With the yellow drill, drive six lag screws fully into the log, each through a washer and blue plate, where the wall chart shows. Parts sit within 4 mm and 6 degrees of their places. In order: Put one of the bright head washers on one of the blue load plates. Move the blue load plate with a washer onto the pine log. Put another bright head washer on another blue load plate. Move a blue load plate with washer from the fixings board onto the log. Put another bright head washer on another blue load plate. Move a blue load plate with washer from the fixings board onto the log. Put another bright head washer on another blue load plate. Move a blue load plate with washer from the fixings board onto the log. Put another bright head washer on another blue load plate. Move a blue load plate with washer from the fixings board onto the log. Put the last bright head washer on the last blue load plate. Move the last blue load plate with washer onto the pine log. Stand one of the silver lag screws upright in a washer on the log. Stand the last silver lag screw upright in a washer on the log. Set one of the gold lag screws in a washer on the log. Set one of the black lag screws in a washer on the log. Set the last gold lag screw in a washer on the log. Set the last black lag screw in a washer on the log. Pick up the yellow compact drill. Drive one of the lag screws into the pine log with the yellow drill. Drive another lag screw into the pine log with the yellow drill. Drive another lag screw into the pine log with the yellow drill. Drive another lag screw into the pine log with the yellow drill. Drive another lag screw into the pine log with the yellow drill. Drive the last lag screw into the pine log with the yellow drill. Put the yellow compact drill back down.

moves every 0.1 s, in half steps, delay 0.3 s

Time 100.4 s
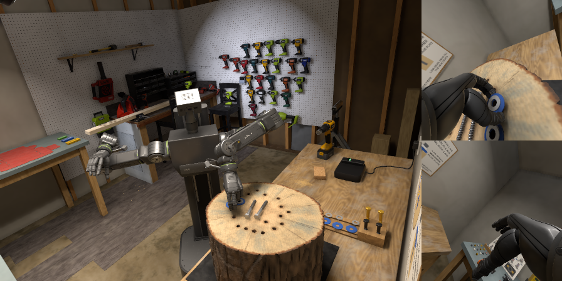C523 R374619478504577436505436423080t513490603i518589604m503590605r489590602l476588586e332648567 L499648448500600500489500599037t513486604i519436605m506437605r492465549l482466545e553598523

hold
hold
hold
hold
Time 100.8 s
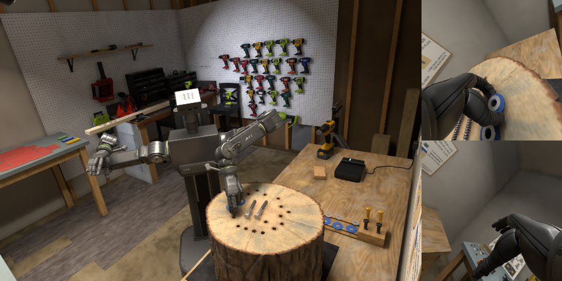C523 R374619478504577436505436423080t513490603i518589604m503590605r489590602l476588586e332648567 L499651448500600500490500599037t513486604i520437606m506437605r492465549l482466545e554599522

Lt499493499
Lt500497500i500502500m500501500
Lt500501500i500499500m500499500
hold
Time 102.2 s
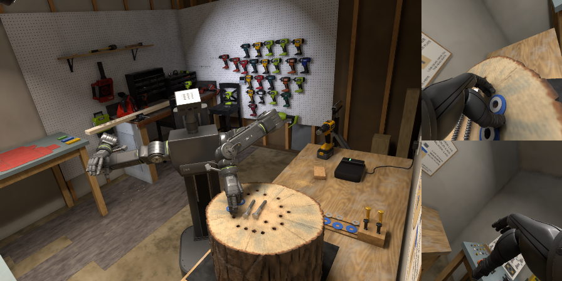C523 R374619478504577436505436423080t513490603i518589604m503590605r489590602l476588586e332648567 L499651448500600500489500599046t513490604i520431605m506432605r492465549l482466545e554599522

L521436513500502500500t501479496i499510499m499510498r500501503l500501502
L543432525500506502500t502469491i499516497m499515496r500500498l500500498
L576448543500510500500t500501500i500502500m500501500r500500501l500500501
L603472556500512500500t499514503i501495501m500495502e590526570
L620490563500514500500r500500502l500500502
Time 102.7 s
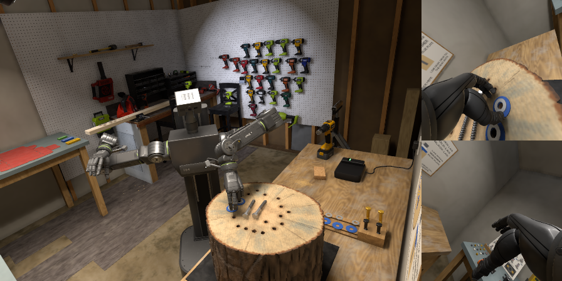C523 R373619478504577436505436423080t513490603i518589604m503590605r489590602l476588586e332648567 L501645449500600500490500599026t513477603i519438605m505438604r492466554l482467549e556597526

L626498568500516500500
L626502570502516500500
L626502570502516500500
L626500570502516500500t500501500
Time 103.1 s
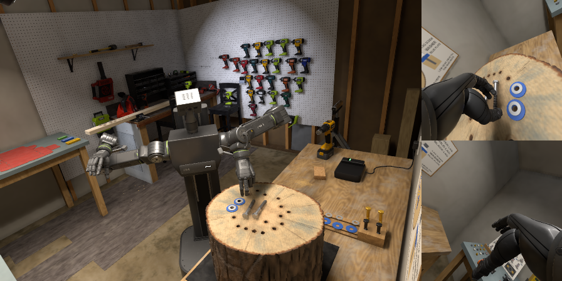C523 R374619478504577436505436424080t513490603i518589604m503590605r489590602l476588586e332648567 L517640458500600499497501600034t513483604i520436605m505437605r492467555l482468550e571602539

L626502570500516500500
L626506570502516498500
L624512568502516498500
L622524568502516498500
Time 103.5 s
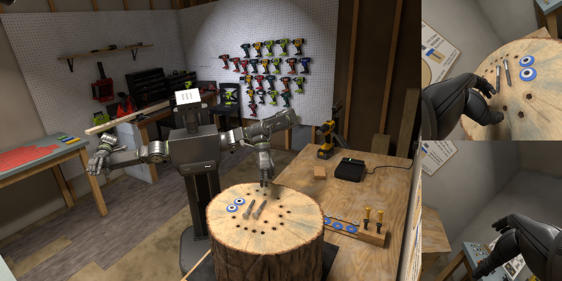C523 R374619478504577436505436424080t513490603i518589604m503590605r489590602l476588586e332648567 L538640470499600499506501600036t512485605i520436605m505436605r492467555l482467550e584614556

L618538565500514498500
L612558563500514500500
L605574558502514500500
L595590552502512498500e498590562
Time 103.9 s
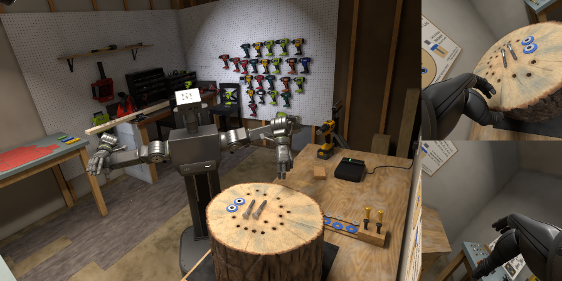C523 R374619478504577436505436423080t513490603i518589604m503590605r489590602l476588586e332648567 L558642481499600499515501599037t512485605i520436605m505436605r492467555l482467550e589630569

L585602547502510498500e492578560
L576614543502508498500e488566561
L566620538500508498500e486554559
L562622536500508498500
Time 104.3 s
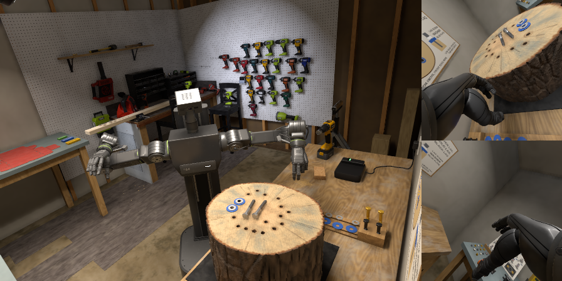C523 R374618478504577436505436423080t513490603i518589604m503590605r489590602l476588586e332648567 L575654490499600499523501597037t512485605i520436605m505436605r492467555l482467550e589646580

L560624536500506498500
L558622534500506498500
L556622533500506500500
L554616531500508500500
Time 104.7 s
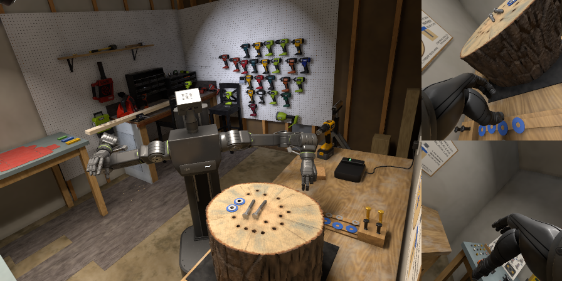C523 R374619478504577436505436423080t513490603i518589604m503590605r489590602l476588586e332648567 L585672496499600500527501596037t512485605i520436605m505436605r492467555l482467550e588653587

L550608529
L541586525500504498500
L529564518500504498500
L517538513
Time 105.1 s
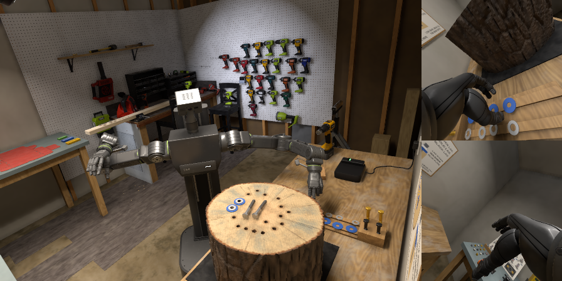C523 R374618478504577436505436423080t513490603i518589604m503590605r489590602l476588586e332648566 L594692501499600500531501595037t512485605i520436605m505436605r492467555l482467550e585660593

L508518506
hold
hold
hold
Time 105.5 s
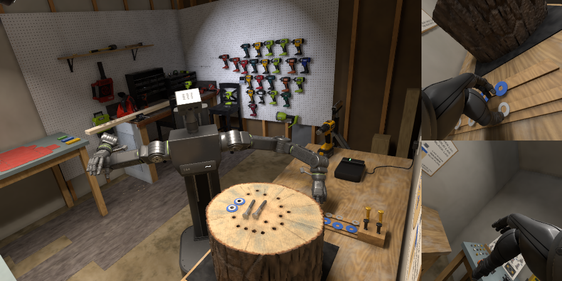C523 R374618478504577436505436423080t513490603i518589604m503590605r489590602l476588586e332648567 L600705505500600500534500594037t512485605i520436605m505436605r492467555l482467550e583664595

hold
hold
L498498500
hold
L498498500
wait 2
L500510502
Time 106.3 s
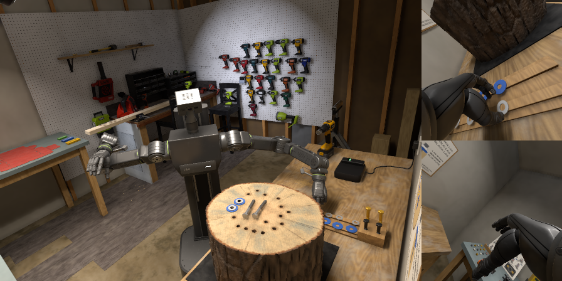C523 R374618478504577436505436423080t513490603i518589604m503590605r489590602l476588586e332648566 L600705505500600500534500594037t512485605i520436605m505436605r492467555l482467550e583664594

L500522502
L500530504
L500530504
L502526502
L500522502
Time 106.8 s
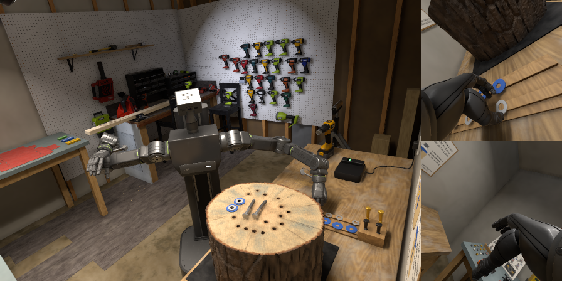C523 R374618478504577436505436423080t513490603i518589604m503590605r489590602l476588586e332648566 L600708505500600500534500594037t512485605i520436605m505436605r492467555l482467550e583664594

L500514502
hold
L500502502
hold
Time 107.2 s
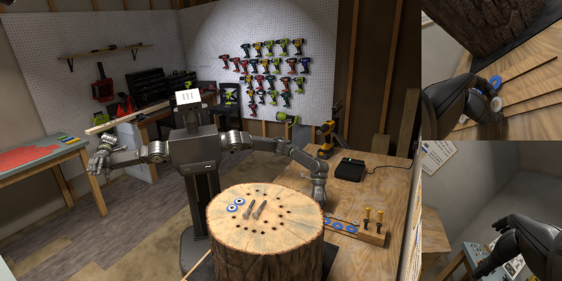C523 R374618478504577436505436423080t513490603i518589604m503590605r489590602l476588586e332648566 L600712505500600500534500594037t512485605i520436605m505436605r492467555l482467550e583665594

hold
Lt500494500i500505500m500505500
hold
Li500506500m500505500
Lt500495500i500506500m500505500
Lt500495500i500506500m500505500
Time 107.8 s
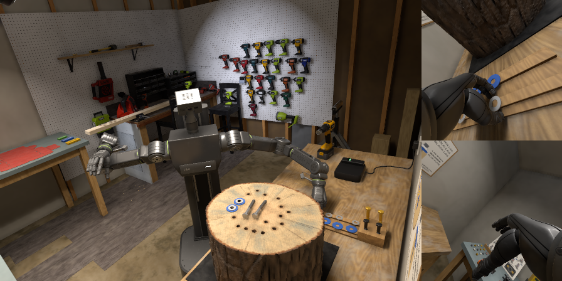C523 R374618478504577436505436423080t513490603i518589604m503590605r489590602l476588586e332648566 L600713505500600500534500594032t512483605i520438605m505438605r492467555l482467550e582665594

Lt500500499i500506500m500501500
Lt500496499i499502499m500502499
Lt501491498i499503499m500504498r500499498l500499498
Li499501499m500503499r500500497l501500498
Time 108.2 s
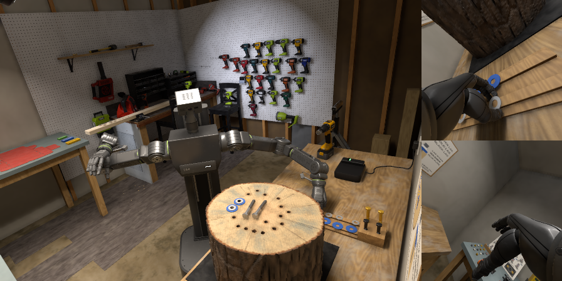C523 R374618478504577436505436423080t513490603i518589604m503590605r489590602l476588586e332648567 L600713505500600500534500594024t513480605i520444606m505443606r492467555l482467550e582665594

Lt501493499l501500498
Li500503499r500500498l500500498
Lm500504499r499500498
Lt500494499
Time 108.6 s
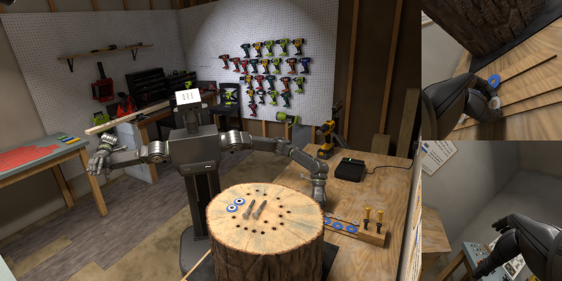C523 R374618478504577436505436423080t513490603i518589604m503590605r489590602l476588586e332648566 L600713505500600500534500594023t513479605i520444606m505443605r492466553l482467548e582665594

Lr500499498l500499499
L500496500l500499499
L498482500r500499499l500499499
L492468494t500493498
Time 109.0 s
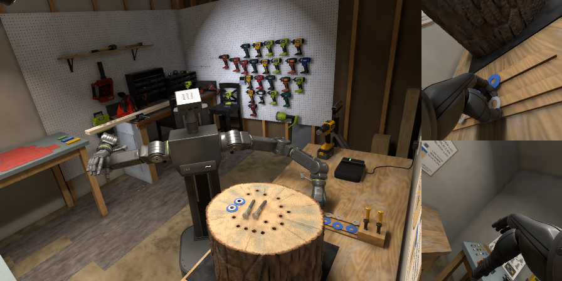C523 R374618478504577436505436423080t513490603i518589604m503590605r489590602l476588586e332648566 L600713505500600500534500594023t513479605i520444605m505443606r491466551l482467546e582665594

L477466477
L461474458r500499499l501500499
L453490449
L455502451
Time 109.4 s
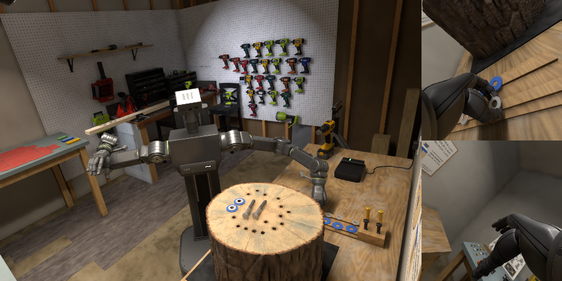C523 R374618478504577436505436424080t513490603i518589604m503590605r489590602l476588586e332648566 L599709504500600500534500594022t513479604i520444605m505443606r492465550l482466545e583664594

L468514466t500492498m500504498l500500499
L481518481r500500499e507486484
L490514493
L496508500t500493499
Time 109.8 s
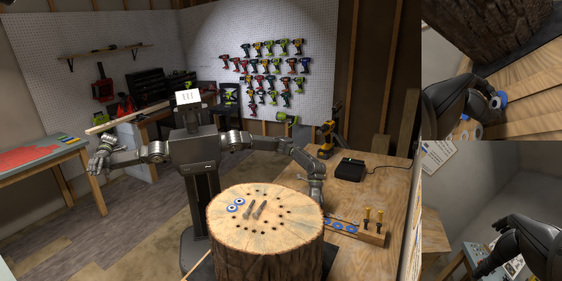C523 R374619478504577436505436423080t513490603i518589604m503590605r489590602l476588586e332648566 L592709496500600500534500594022t513479604i520444605m505443606r492464549l482466544e585661588

hold
hold
hold
hold
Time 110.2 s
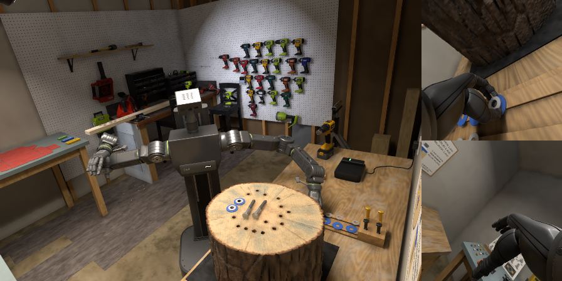C523 R374618478504577436505436423080t513490603i518589604m503590605r489590602l476588586e332648566 L591711495500600500534500594022t513479604i520444605m505443605r492465548l482466544e586660588

Lt500496499i500502499m500502499
Lt501500500i500501500m500501500
Lt500501500i500499500m500499500
Lt500502500i500498500m500498500
L500500500t500502500i500497500m500497500
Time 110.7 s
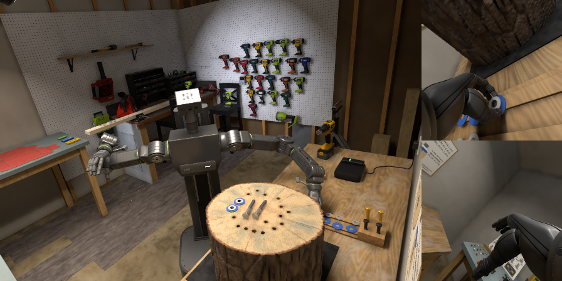C523 R374619478504577436505436423080t513490603i518589604m503590605r489590602l476588586e332648567 L591711495500600500534500594023t512479604i521444605m505442605r492465548l482466544e586660588

Lt500503500i500496500m500496500
Lt500508500i500489500m500490500r500501502l500501502
Lt500511500i500483500m500485500r500501504l500501503
Li499486500m500487500r500501503
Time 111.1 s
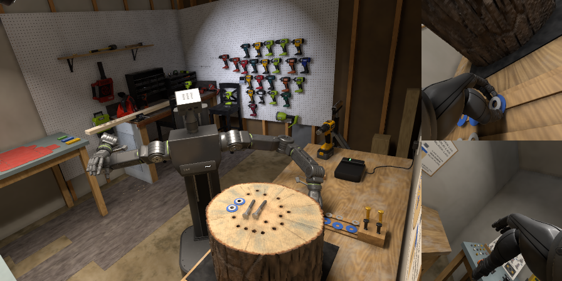C523 R374618478504577436505436423080t513490603i518589604m503590605r489590602l476588586e332648567 L591711495500600500534500594027t513481605i520443605m505441605r492465548l482466544e586660588

Li499494500m500495500
Li500501500m500501500r500500502l500500501
Ll500500501
L500500502l500500501
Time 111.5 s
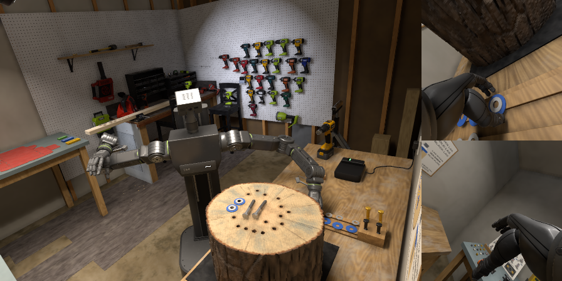C523 R374618478504577436505436423080t513490603i518589604m503590605r489590602l476588586e332648567 L591711495500600500534500594052t512491605i520427605m505426605r492466551l482467547e586660588

L500504500r500500502l500500501
L500508500r500500502l501500502
L500508500
L500508500
hold
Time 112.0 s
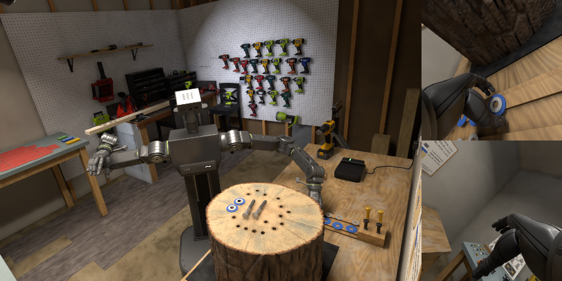C523 R374618478504577436505436423080t513490603i518589604m503590605r489590602l476588586e332648567 L591711495500600500534500594052t513493605i520429605m505428605r492466553l482467548e586660588

hold
hold
hold
Lt500495500i500506500m500505500
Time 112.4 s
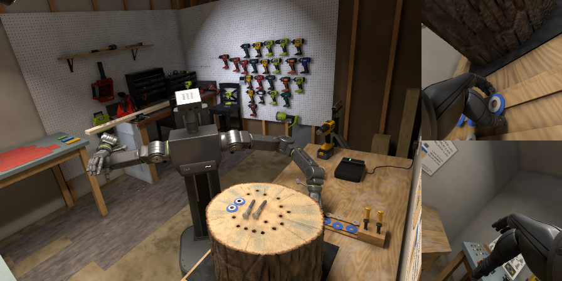C523 R374618478504577436505436423080t513490603i518589604m503590605r489590602l476588586e332648567 L591713494500600500534500594052t513493605i520429605m505428605r492466555l482467549e586660587

hold
Lm500505500
Lt500496500i500505500m500505500
Lt500496500i500505500m500505500
Lt500496500m500505500
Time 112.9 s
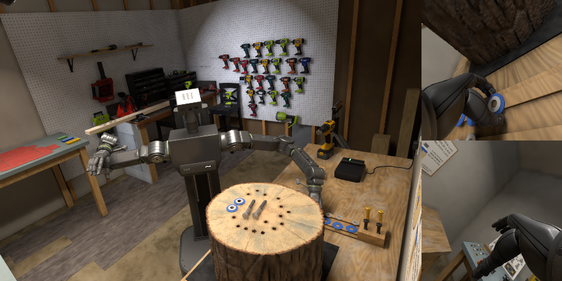C523 R374618478504577436505436423080t513490603i518589604m503590605r489590602l476588586e332648567 L591713494500600500534500594042t513489605i520434605m505433605r492466555l482467549e586660587

Lt500501500i499499500m500505500
Lt500498500i499501500m500501500
Lt501492499i499503499m500502499r500500499l500500499
Lm500501499r500500497l500500498
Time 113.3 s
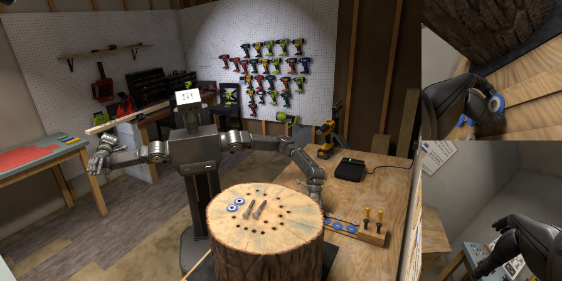C523 R374619478504577436505436423080t513490603i518589604m503590605r489590602l476588586e332648567 L591713494500600500534500594038t512488605i520437605m505437605r492466555l482467549e586660587

Lt500494499i500503500
Ll500500498
Li500504500m500503500r500500498l500500498
Lt500494500
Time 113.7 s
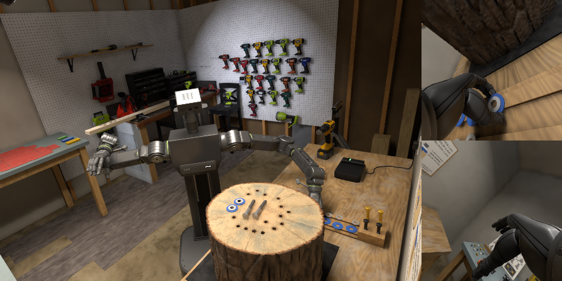C523 R374618478504577436505436423080t513490603i518589604m503590605r489590602l476588586e332648567 L591713494500600500534500594037t513487605i520437605m505437605r492466553l482467548e586660587

Lr500499498l500499499
hold
L500496502t500493499
L500478502m500503499l500500499
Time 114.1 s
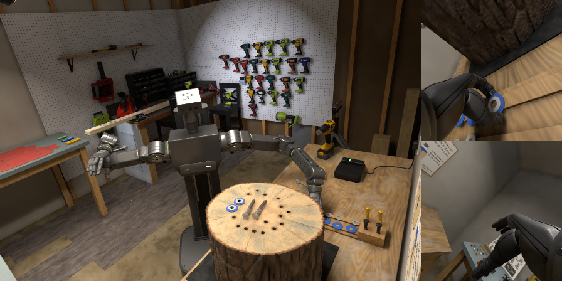C523 R374618478504577436505436423080t513490603i518589604m503590605r489590602l476588586e332648567 L591713494500600500534500594037t513487605i520437605m505437605r492466551l482466546e586660587

L500456502
L498426502r499500499
L496400500
L494380500t501493499i499504499
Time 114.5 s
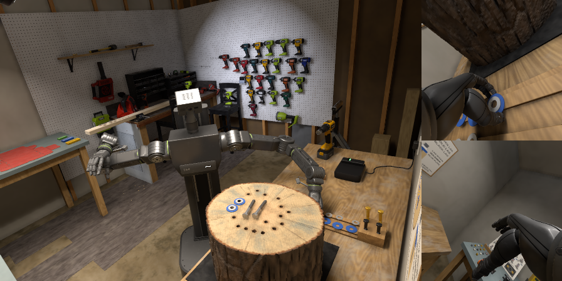C523 R374619478504577436505436423080t513490603i518589604m503590605r489590602l476588586e332648567 L591711494500600500534500594037t513487605i520437605m505437605r492465550l482466545e586660587

L494370500t501492499m500504499r500500499
L492364500l500499499e511466481
L490362499e513452479
L484360497500498500500e513446477
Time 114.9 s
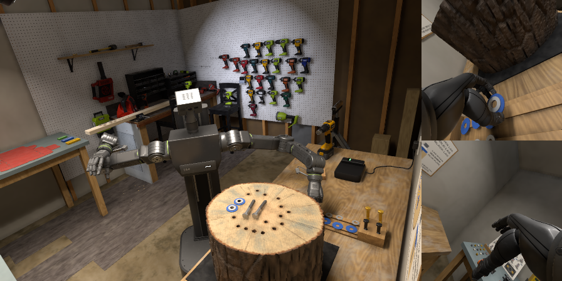C523 R374618478504577436505436423080t513490603i518589604m503590605r489590602l476588586e332648567 L591695494500600499533501594037t513487605i520437605m505437605r491465549l482466545e586659588

L478362495e512446471
L465368490
L449376485502496500500
L425394479502494500500
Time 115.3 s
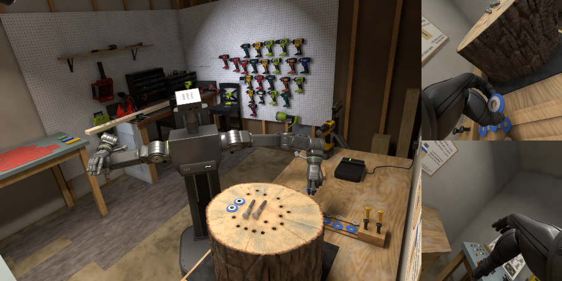C523 R374618478504577436505436423080t513490603i518589604m503590605r489590602l476588586e332648567 L589669493500600499533501595036t513487605i520437605m505438605r491465549l481465544e589650584

L406414472500494500500
L388440467500492500500
L378462462500492502500
L372480462500492502500
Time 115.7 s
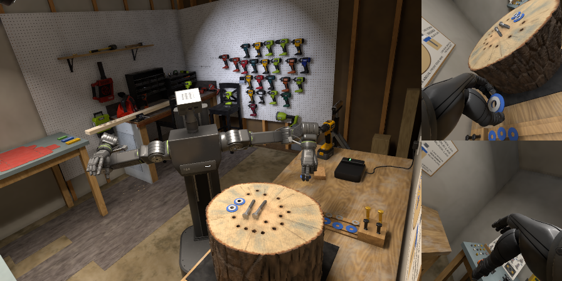C523 R374619478504577436505436423080t513490603i518589604m503590605r489590602l476588586e332648567 L578651490500600500530500595036t513487605i520437605m505438605r491465549l481465544e590641577

L370492462498492502500e489442443
L368498462498492502500
L368500460498492502500
L368500460498492502500
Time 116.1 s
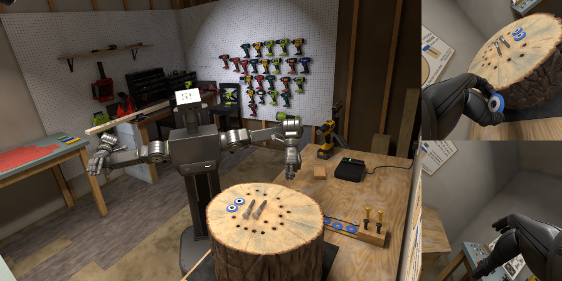C523 R374619478504577436505436423080t513490603i518589604m503590605r489590602l476588586e332648567 L558646482501600501525499597036t513487605i520437605m505438605r491465549l481465544e589630569

L368502460500490502500
L376502462500492502500e455434417
L388500467498492502500e453442423
L410500472498494502500e458456435
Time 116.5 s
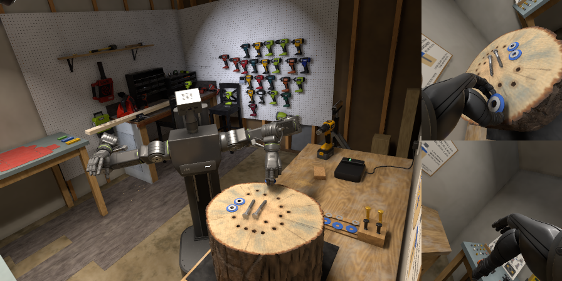C523 R374619478504577436505436423080t513490603i518589604m503590605r489590602l476588586e332648567 L539646476501600500521500598036t513487605i520437605m505438605r491465549l481465544e587622560

L431500480t499492499r500499499
L459500489
hold
hold
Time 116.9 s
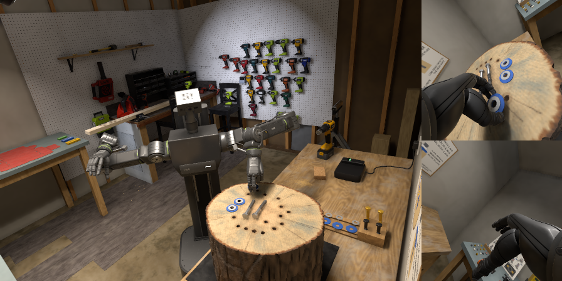C523 R374619478504577436505436423080t513490603i518589604m503590605r489590602l476588586e332648567 L520646469500600500516500599036t513487605i520437605m505438605r491465549l481465544e578610545

hold
hold
hold
hold
hold
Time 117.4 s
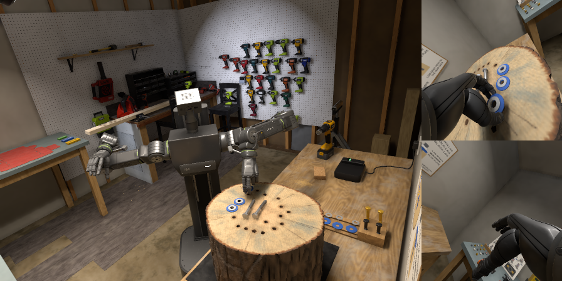C523 R374619478504577436505436423080t513490603i518589604m503590605r489590602l476588586e332648567 L517646469500600500516500599036t512486604i520437605m505437605r491464548l481465544e577609543

L502498502
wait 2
L502508502
L502518504
L502522504t501492499
L500520502
L500518502
L500516502
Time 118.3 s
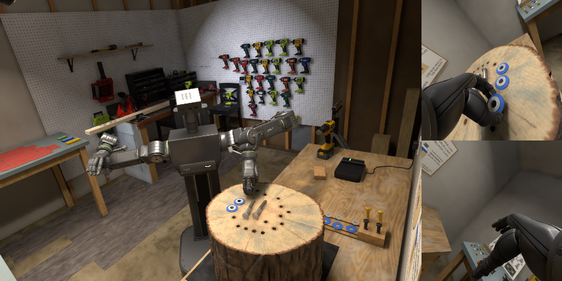C523 R374619478504577436505436423080t513490603i518589604m503590605r489590602l476588586e332648567 L517648469500600500516500599036t512486604i520437605m505437605r491464548l481465544e577609543

hold
hold
hold
hold
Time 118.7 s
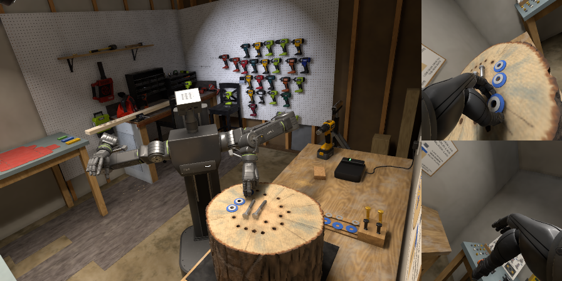C523 R374619478504577436505436423080t513490603i518589604m503590605r489590602l476588586e332648567 L517651469500600500516500599036t512486605i520437605m505437605r491464548l481465544e578610543

Lt500496500i500502500m500502500
Lt500501500i500501500m500501500
Li500499500m500499500
Lt500501500i500498500m500498500
Lt500501500i500497500m500497500
Lt500502500i500497500m500496500
